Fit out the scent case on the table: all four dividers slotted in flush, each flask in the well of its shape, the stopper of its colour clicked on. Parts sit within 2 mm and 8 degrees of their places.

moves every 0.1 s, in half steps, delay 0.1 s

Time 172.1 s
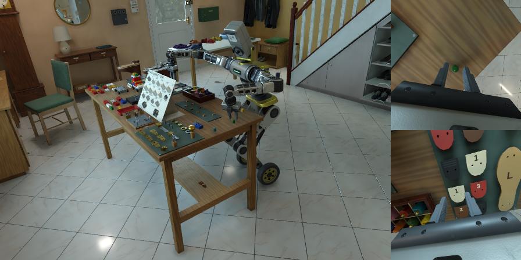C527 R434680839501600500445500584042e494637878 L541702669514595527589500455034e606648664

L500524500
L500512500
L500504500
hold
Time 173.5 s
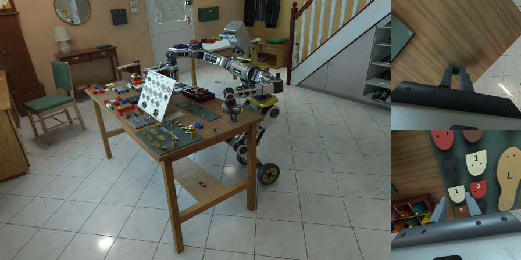C527 R434680839501600500445500584042e494637878 L541705669514595527589500455017e605649664

L481432546500492500500
L471452572500488500500e478474502
L464478593500486500500e471472503
L462490603502484499500
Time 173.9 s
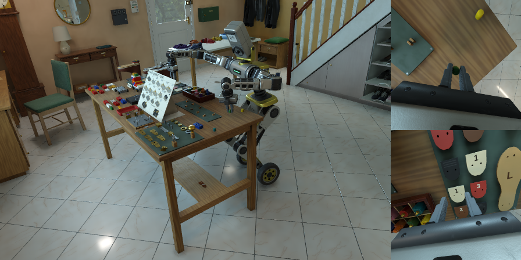C527 R434680839501600500445500584042e494637878 L536691681512596527592500461017e603645664

L462490603502484499500
L462490603501484502500
L462490603501484502500
L460490604501482502500e439466516
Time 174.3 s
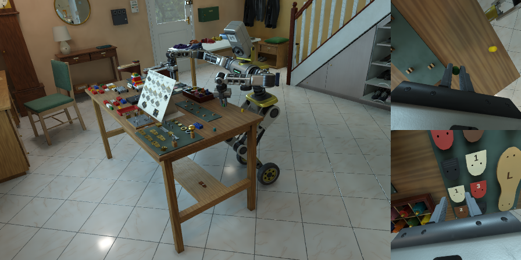C527 R434680839501600500445500584042e494637878 L528689703509596528596499472017e593640665

L459490602501482502500e435462521
L461490601501484502500e432464527
L461490601503484500500e428468532
L460490604502484499500e426468539
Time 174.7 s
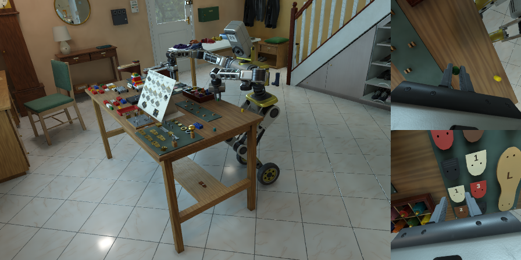C527 R434680839501600500445500584042e494637878 L520687725505596529599499485017e579632669

L460490604500484500500e424470546
L459490602501484502500e429468552
L461488601501482502500
L461490601501482502500
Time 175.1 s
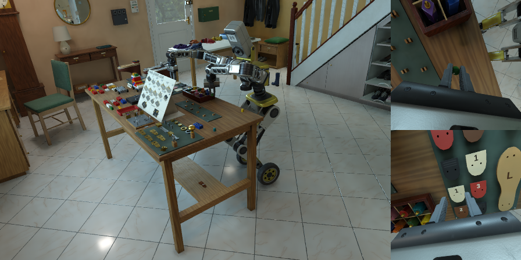C527 R434680839501600500445500584042e494637878 L511685747502596530600499497017e563625679

L459490602501484502500
L461490601501484502500e442476578
L461488601500484500500e447476584
L461488601500484500500e451482586
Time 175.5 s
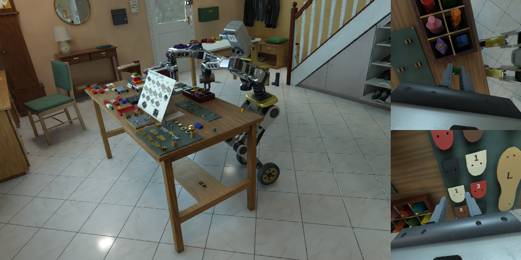C527 R434680839501600500445500584042e494637878 L502683769498596529600499509017e549619694

L461490601501484502500e456486589
L461490601501484502500
L461490601501484502500
L462492600501484502500
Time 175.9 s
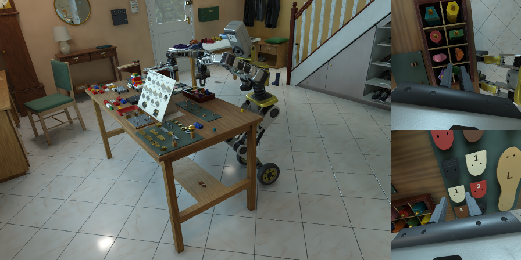C527 R434680839501600500445500584042e494637878 L495681789495596529598499520017e538616714

L466498592501484502500
L475514564500488500500
L485526535
L492520512501498502500
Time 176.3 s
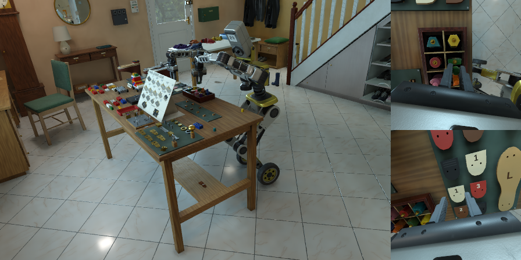C527 R434680839501600500445500584042e494637878 L488681808492596528595499530017e533618733

L498508501
hold
hold
hold
L498512504
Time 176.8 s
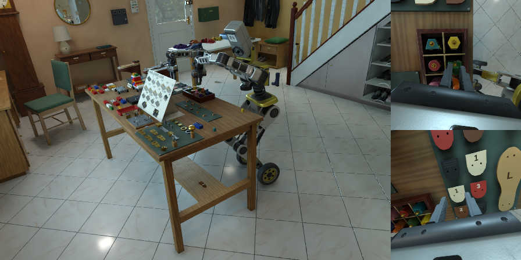C527 R434680839501600500445500584042e494637878 L487684809491595529595499531017e532620735

L496524508
L496526508
L498522504
L501520502
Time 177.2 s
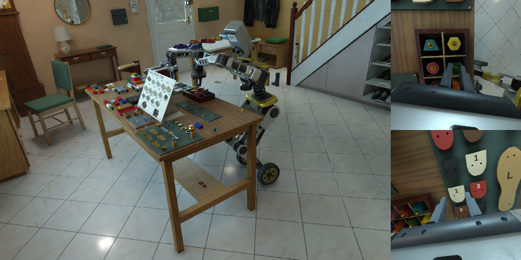C527 R434680839501600500445500584042e494637878 L486687811491595529595499531017e531622736

L500518500
L500512500
hold
hold
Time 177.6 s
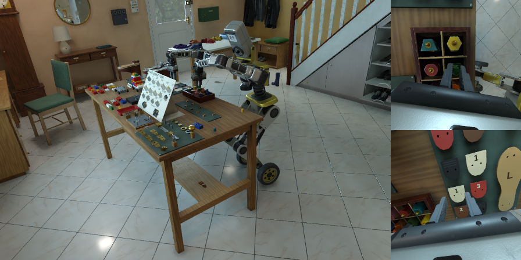C527 R435680839501600500445500584042e494637878 L486690811491595529595499531017e530623736

L502514499
L503522497
L503530497
L505534496e498504507
L505534496e498504507
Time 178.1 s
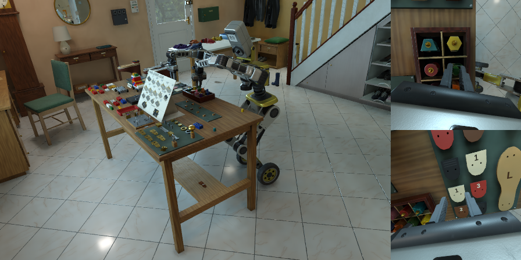C527 R435680839501600500445500584042e494636878 L486691811490595530595500532017e530623735

L503532497
L502518499495500497500
R497502500 L500506500
L500496500
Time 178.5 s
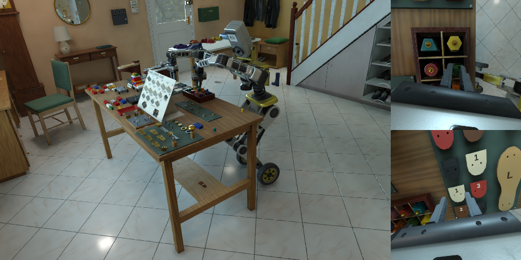C527 R435680839500600500445500584042e494637878 L486691811490595530595500532017e531622736

L500490500
L500490500
hold
hold
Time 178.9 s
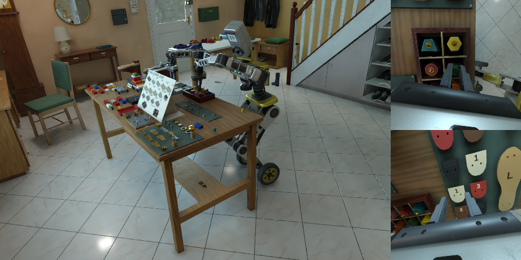C527 R434680839501600500445500584042e494637878 L486690811491595529595499532017e531622737

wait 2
L499506498
L502512499
L502510499
hold
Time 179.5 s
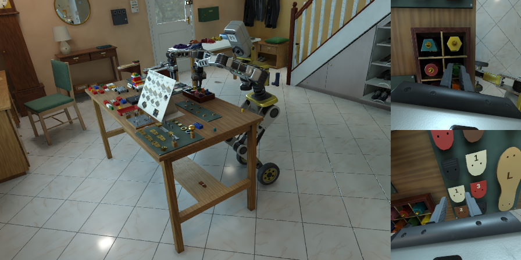C527 R434680839501600500445500584042e494636878 L486691811491595529595499532017e531622737

hold
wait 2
L499502498499500498517
hold
L500502500500500500500
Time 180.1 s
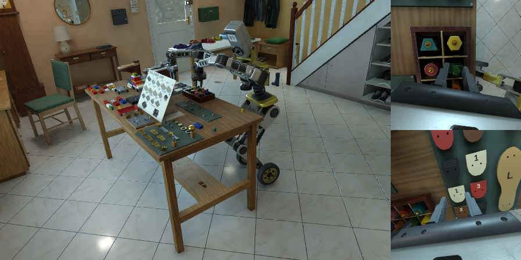C527 R434680839501600500445500584042e494636878 L486691811491595528595499532031e531622737

hold
hold
hold
R500484500 L500476500
R500466500 L501452494
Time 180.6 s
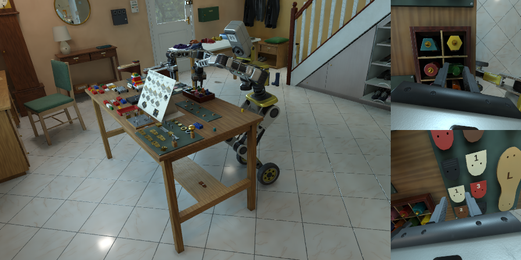C527 R434680839501600500445500584042e494636878 L486691811491595528595499532034e531622737

R500448500 L504446466501496502500
R500440500 L507458433501494502500
R500448497 L511480409503492503500
R499462498 L513500398503490503500
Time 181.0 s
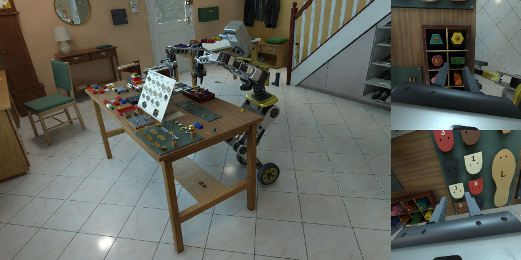C527 R434670839501600500445501584042e494633875 L487681803490595529594500534034e534617729

R500482500 L512510393501490502500e537488409
L512510393501490502500e542492412
L513510392503490503500e548498413
L513510392504490502500e550506416
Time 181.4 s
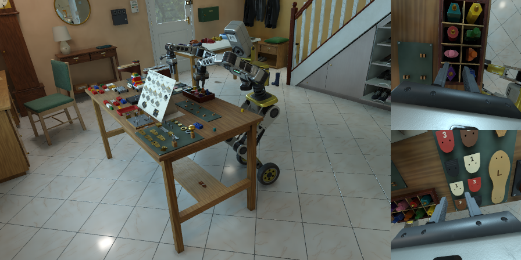C527 R435665839501600500445501584042e494631874 L490682781485594530591502541034e542614709

L513510392504490502500
L513510392501490502500
L513510392501490502500
L512510393503492503500
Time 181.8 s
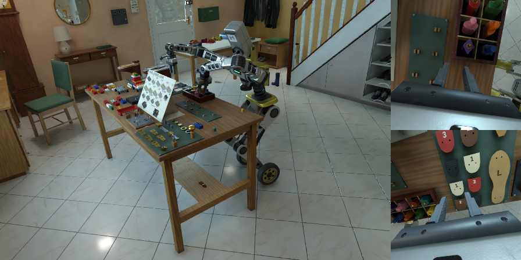C527 R435665839501600500445500584042e494631874 L493684760481593531588502547034e554617691

L513512392503492503500e564526439
L513512392504490502500e565526447
L512510393504490502500
L512510393501490502500
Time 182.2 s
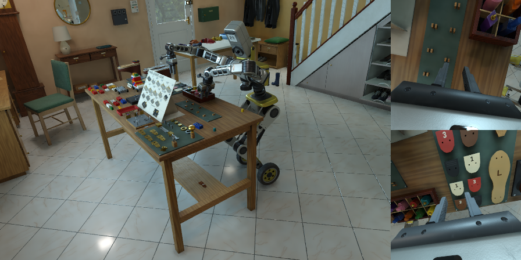C527 R435665839501600500445500584042e494631874 L496686733476592532584503554034e569622677

L513510392501490502500
L513510392504490502500
L512510390504490502500e552532476
L512510393504490502500e547526482
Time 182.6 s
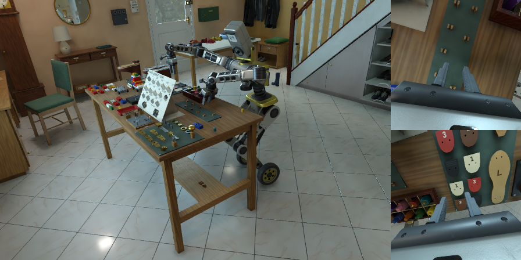C527 R435665839501600500445500584042e494631874 L499689710472590533580503560034e582631669

L512510393503490503500e540526486
L513510392504490502500e534526488
L513510392504490502500
L512510393504490502500
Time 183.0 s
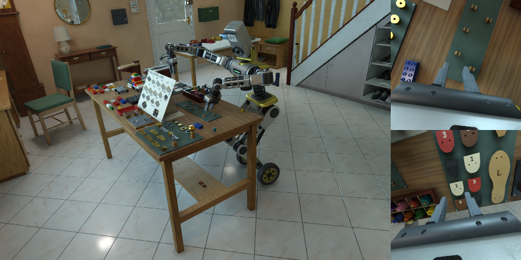C527 R435665839501600500445500584042e494631874 L502691686468589534575502566034e591637665

L512510393504492502500
L512510393503492503500
L512510393504490502500
L511508399504490502500
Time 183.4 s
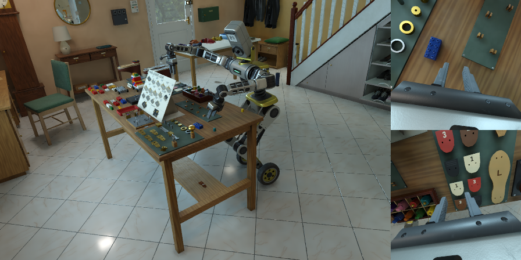C527 R435665839501600500445500584042e494631874 L505693663465587534571501571034e593642664

L510506420503492503500e480502501
L507504445
L503502472500498500500
hold
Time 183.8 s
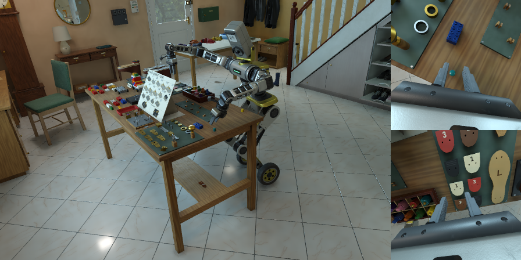C527 R435665839501600500445500584042e494631874 L507694645461585535567500574034e590643664

hold
hold
hold
L500514500
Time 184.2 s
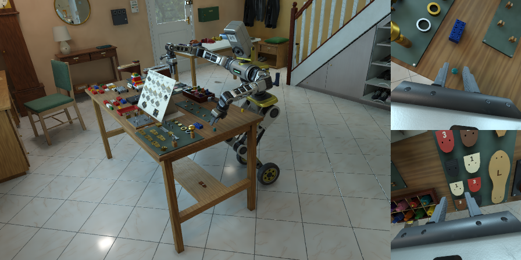C527 R435665839501600500445500584042e494631874 L507694644461585535566500575034e589643664

L500530500
L501542502
L503544503
L501536502
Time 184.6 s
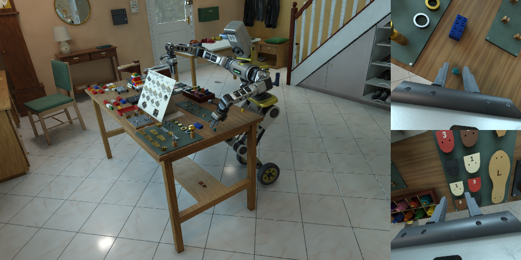C527 R434665839501600500445500584042e494631874 L507700644461586535566500575034e589645664

L500526500
hold
hold
L500500500
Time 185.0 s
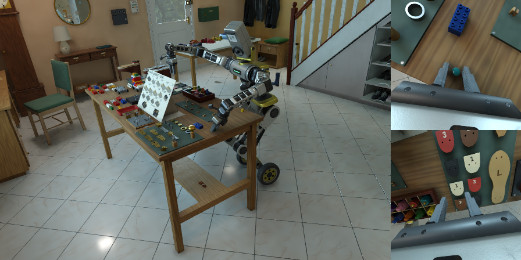C527 R434665839501600500445500584042e494631874 L507706645461585535566500575034e589647664

hold
L502500499500500500466
hold
hold
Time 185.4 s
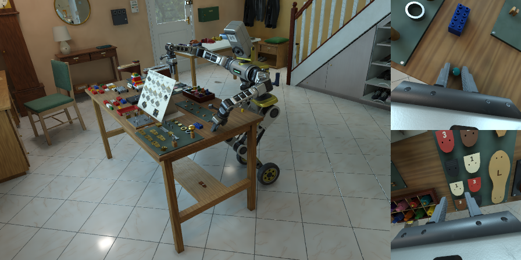C527 R435665839501600500445500584042e494631874 L507706645461585535566500575028e589647664

hold
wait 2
L500478500
L498452504
L495432519
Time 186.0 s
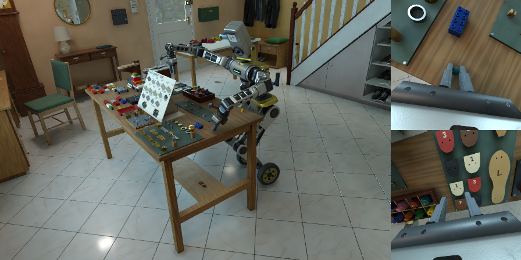C527 R434665839501600500445500584042e494631874 L507702645461585535566500575016e589647664

L491428540
L484450569500502500500
L479478592500506500500e512482503
L475494603501506502500e507486502
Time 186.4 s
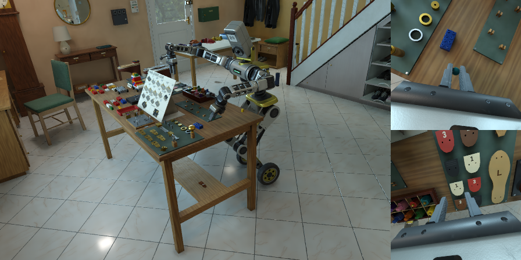C527 R435665839501600500445500584042e494631874 L505690656462586535567500574016e592642664

L474494605501504502500e500486503
L476494604500504500500e490486503
L476494604502506499500e481484505
L476494604503506500500e475482507
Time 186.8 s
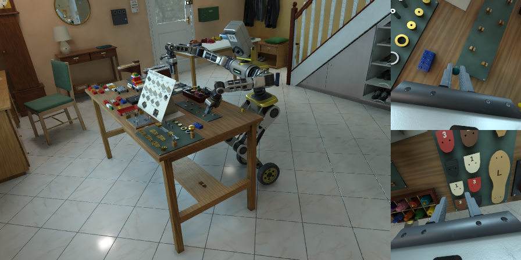C527 R435665839501600500445500584042e494631874 L499689679463586536570500572016e592639665

L475496603500504500500e468478511
L475494603500504500500e462476513
L476494604500506500500e456476515
L476494604501506502500e452472520
